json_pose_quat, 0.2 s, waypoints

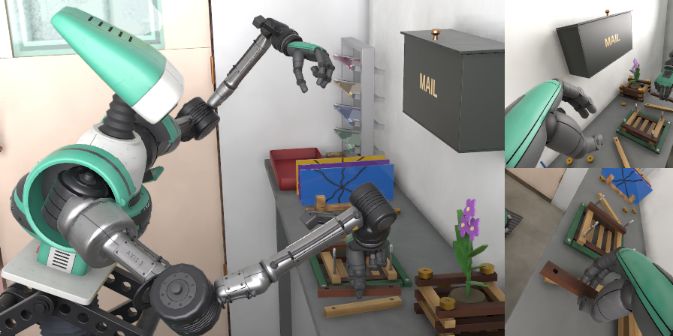R 608 -188 65, 0 0 -100, -3 100 0, 15, tips 15 33 124, 23 63 125, 6 63 125, -10 43 56, -22 41 51. L 522 315 352, 8 -57 -82, -86 37 -35, 32, tips 15 -23 125, 24 -70 126, 6 -70 126, -10 -40 66, -21 -39 60. Base. Camera 552 -1305 641, -11 95 -29, 99 10 -4
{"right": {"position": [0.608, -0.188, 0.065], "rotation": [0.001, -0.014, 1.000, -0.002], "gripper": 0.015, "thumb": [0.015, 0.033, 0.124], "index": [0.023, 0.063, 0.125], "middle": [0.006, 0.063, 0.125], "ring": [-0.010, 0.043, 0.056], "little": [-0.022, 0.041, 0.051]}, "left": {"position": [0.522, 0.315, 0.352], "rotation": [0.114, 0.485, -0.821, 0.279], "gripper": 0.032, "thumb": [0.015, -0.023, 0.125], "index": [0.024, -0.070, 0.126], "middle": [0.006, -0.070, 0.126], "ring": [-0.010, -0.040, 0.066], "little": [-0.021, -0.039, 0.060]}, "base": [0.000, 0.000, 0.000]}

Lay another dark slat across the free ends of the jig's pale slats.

{"right": {"position": [0.589, -0.108, 0.093], "rotation": [-0.002, -0.053, 0.999, 0.000], "gripper": 0.000, "thumb": [0.016, 0.040, 0.122], "index": [0.023, 0.060, 0.124], "middle": [0.006, 0.060, 0.123], "ring": [-0.011, 0.043, 0.055], "little": [-0.021, 0.040, 0.052]}, "left": {"position": [0.522, 0.314, 0.352], "rotation": [0.113, 0.485, -0.821, 0.279], "index": [0.024, -0.069, 0.125], "middle": [0.006, -0.071, 0.126], "ring": [-0.010, -0.040, 0.065], "little": [-0.021, -0.039, 0.059]}}
